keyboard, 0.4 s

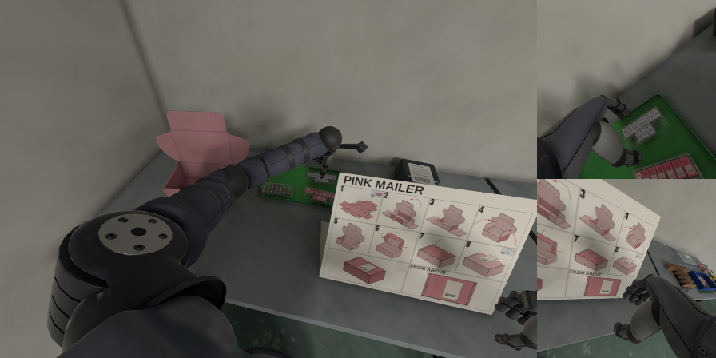R 438 453 93, -7 99 7, 70 0 72, 46, tips 14 16 124, 21 77 125, 3 78 125, -12 78 122, -27 80 109. L 212 517 614, 0 100 0, -21 0 -98, 68, tips 15 -5 124, 24 -88 126, 6 -89 125, -10 -40 66, -21 -39 59. Base. Head 44 43. Camera 596, 0 68 73, 100 0 0

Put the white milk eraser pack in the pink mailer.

R> x1 L> d14 f29 w15
